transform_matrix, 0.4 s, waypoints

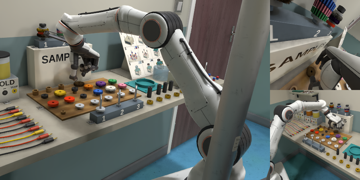R 783 164 37, 4 1 -100, 66 -75 2, 33, tips 22 29 161, 22 104 162, 9 62 106, -14 58 94, -30 56 85. Base. Camera -360 558 463, 80 -49 -36, -49 -87 10
matrix: 0.748 0.663 0.041 0.783 0.663 -0.749 0.013 0.164 0.039 0.018 -0.999 0.037; gripper: 0.033; thumb: 0.022 0.029 0.161; index: 0.022 0.104 0.162; middle: 0.009 0.062 0.106; ring: -0.014 0.058 0.094; little: -0.030 0.056 0.085
base: 0.000 0.000 0.000

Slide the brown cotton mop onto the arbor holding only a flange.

matrix: 0.747 0.663 0.047 0.782 0.663 -0.749 0.013 0.164 0.044 0.021 -0.999 0.004; thumb: 0.023 0.029 0.160; index: 0.022 0.104 0.161; middle: 0.009 0.061 0.105; ring: -0.014 0.058 0.093
